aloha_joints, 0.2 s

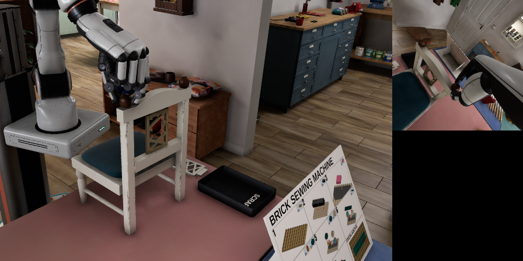R joints 47 16 69 5 85 -79, 560 -371 1145, 0 -1 -100, 100 6 0, 11, tips 20 44 176, 22 90 178, 10 63 98, -14 58 88, -31 58 79. Torso joints 410. Base. Camera 955 -1099 1460, -26 86 -44, 95 31 5
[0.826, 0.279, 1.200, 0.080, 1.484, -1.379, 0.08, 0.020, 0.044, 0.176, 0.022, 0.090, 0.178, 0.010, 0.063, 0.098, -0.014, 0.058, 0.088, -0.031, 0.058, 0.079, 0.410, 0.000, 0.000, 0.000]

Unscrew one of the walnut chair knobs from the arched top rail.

[0.826, 0.279, 1.200, 0.079, 1.484, -1.379, 0.00, 0.017, 0.058, 0.173, 0.027, 0.076, 0.174, 0.010, 0.063, 0.098, -0.014, 0.058, 0.087, -0.030, 0.058, 0.079, 0.410, 0.000, 0.000, 0.000]
